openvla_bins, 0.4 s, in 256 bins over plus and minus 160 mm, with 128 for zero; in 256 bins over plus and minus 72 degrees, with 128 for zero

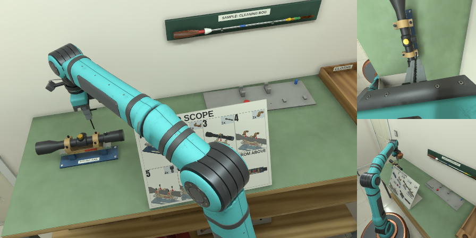R -312 -14 1033, 6 69 72, -21 -69 69, 4. Base. Camera 1757, -7 -69 -72

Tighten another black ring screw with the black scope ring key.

119 116 113 125 93 92 10 128 128 128
